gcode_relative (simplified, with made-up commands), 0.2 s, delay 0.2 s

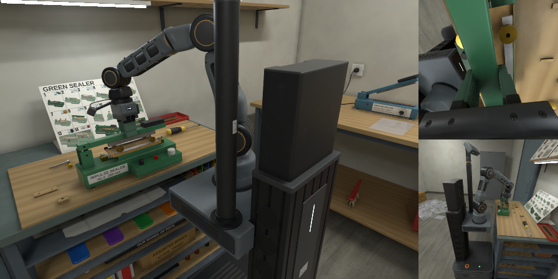R 355 224 147, -14 1 -99, 99 -4 -14, 32. Base. Camera -452 576 467, 68 -62 -39, -68 -74 -2

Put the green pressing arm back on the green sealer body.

G91 G1 X-0.4 Y0.8 Z-0.8 A-0.3 B-1.2 C-0.2 S21.9
